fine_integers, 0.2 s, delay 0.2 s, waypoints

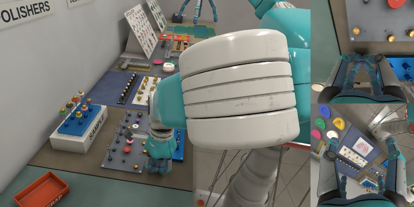R 354 -224 1182, 0 0 -100, 0 100 0, 126, tips 0 -73 123, 72 0 123, 0 72 123, -72 0 123. L 368 285 862, 1 0 -100, 78 -63 1, 6, tips 0 10 121, 10 0 121, 0 -10 121, -10 0 121. Camera 293 676 1341, 20 -81 -55, -96 -26 4
35424,-22371,118164,-6,-31391,-10,12610,0,-7254,12322,7236,0,12329,0,7236,12329,-7236,0,12329,36823,28476,86250,28294,13487,121,625,0,960,12148,1021,0,12126,0,-1005,12130,-1016,0,12098

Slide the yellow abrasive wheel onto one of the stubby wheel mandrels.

35423,-22332,118135,-11,-31383,-6,12610,0,-7253,12323,7235,0,12329,0,7235,12329,-7235,0,12329,36774,28522,86916,28257,13589,68,0,0,627,12016,573,0,11883,0,-505,11930,-665,0,11922
